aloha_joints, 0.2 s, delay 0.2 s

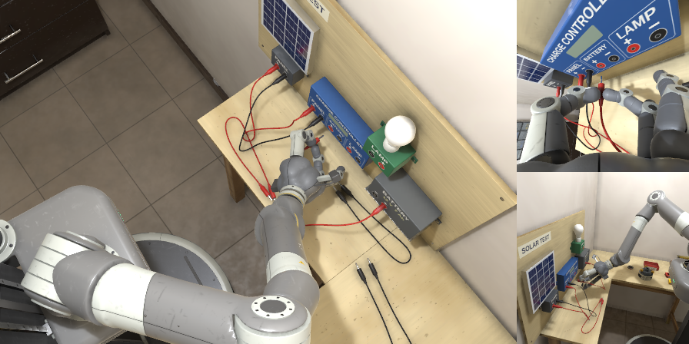R joints 53 63 40 127 119 39 -73, 626 57 130, 71 54 -46, 7 -69 -72, 3, tips 0 -16 159, 30 94 177, 0 10 161, -30 94 176. Torso joints 845. Base. Camera 272 -275 1388, 15 26 -95, 85 -52 0
[0.930, 1.092, 0.693, 2.216, 2.082, 0.681, -1.268, 0.02, 0.000, -0.016, 0.159, 0.030, 0.094, 0.177, 0.000, 0.010, 0.161, -0.030, 0.094, 0.176, 0.845, 0.000, 0.000, 0.000]

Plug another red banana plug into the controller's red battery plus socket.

[0.936, 1.121, 0.715, 2.181, 2.068, 0.653, -1.219, 0.00, 0.000, -0.002, 0.150, 0.030, 0.088, 0.179, 0.000, -0.012, 0.147, -0.030, 0.087, 0.179, 0.844, 0.000, 0.000, 0.000]
